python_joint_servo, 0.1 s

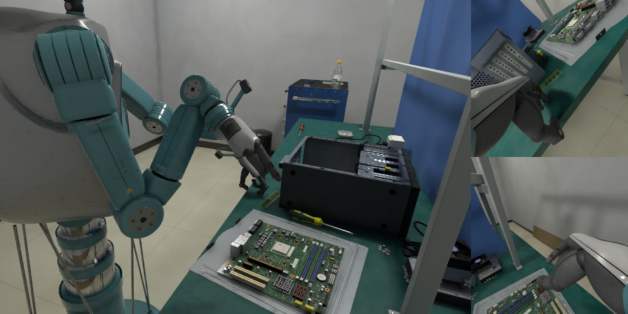R joints 15 -1 -10 144 119 115 -95, 388 -347 267, 63 -22 -75, -31 -95 2, 19, tips 15 23 125, 15 70 126, 6 44 74. L joints 48 7 -46 56 53 -52 -35, 557 27 0, 0 0 -100, -52 86 0, 22, tips 17 -21 106, 17 -73 108, 6 -44 74. Torso joints 314. Camera 93 -790 495, 40 84 -36, 91 -42 3
right.servo_j([0.259, -0.025, -0.167, 2.513, 2.078, 2.011, -1.651])
right.gripper.move(0.019)
right.move_thumb(0.015, 0.023, 0.125)
right.move_index(0.015, 0.070, 0.126)
right.move_middle(0.006, 0.044, 0.074)
left.servo_j([0.830, 0.122, -0.806, 0.981, 0.918, -0.909, -0.609])
left.gripper.move(0.022)
left.move_thumb(0.017, -0.021, 0.106)
left.move_index(0.017, -0.073, 0.108)
left.move_middle(0.006, -0.044, 0.074)
torso.move(0.314)

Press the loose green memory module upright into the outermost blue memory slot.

right.servo_j([0.259, -0.025, -0.167, 2.512, 2.079, 2.010, -1.650])
right.move_index(0.015, 0.071, 0.126)
right.move_middle(0.006, 0.044, 0.073)
left.servo_j([0.831, 0.148, -0.804, 1.056, 0.905, -0.955, -0.561])
left.move_thumb(0.016, -0.021, 0.106)
